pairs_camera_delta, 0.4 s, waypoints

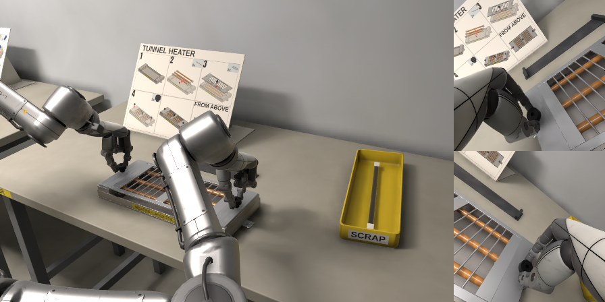R 21 106 986, 6 89 45, 54 -41 73, 9, tips 16 32 134, 17 68 135, 7 48 68, -11 46 60. L -282 35 1166, 6 89 46, -54 41 -74, 9, tips 16 -33 134, 16 -68 135, 7 -48 68, -11 -46 60. Base. Camera 605, -6 -89 -46

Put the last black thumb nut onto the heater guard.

R: position x=-1 y=+0 z=+0 grip=+2 thumb thumb_x=+0 thumb_y=-2 thumb_z=+0 index index_x=+0 index_y=+1 index_z=-1 middle middle_x=+0 middle_y=+0 middle_z=+0 ring ring_x=+0 ring_y=+0 ring_z=+0 | L: position x=+1 y=+1 z=-2 rotation rx=+0.0 ry=-0.1 rz=-0.1 grip=+2 thumb thumb_x=+0 thumb_y=+1 thumb_z=+0 index index_x=+0 index_y=-1 index_z=+0 ring ring_x=+0 ring_y=+0 ring_z=+0 | base forward=+0 left=+0 turn_left=+0.0
